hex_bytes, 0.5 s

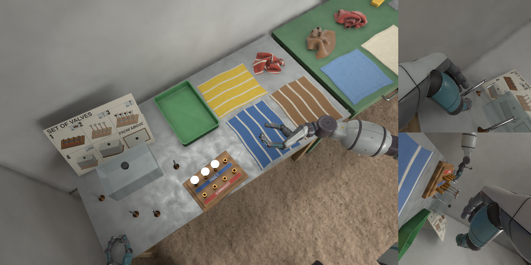R 234 1094 501, -90 1 44, -44 0 -90, 41, tips 21 27 153, 30 88 155, 6 89 154. L -433 1227 53, -18 12 98, 98 0 19, 25, tips 21 -35 153, 30 -80 154, 6 -81 155. Base. Camera 1268, -6 91 42, 100 6 0

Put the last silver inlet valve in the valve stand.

800800800800800800A6F800800800800800800800800800800800800800800800E658047A780080085C7FF80186A808800800800
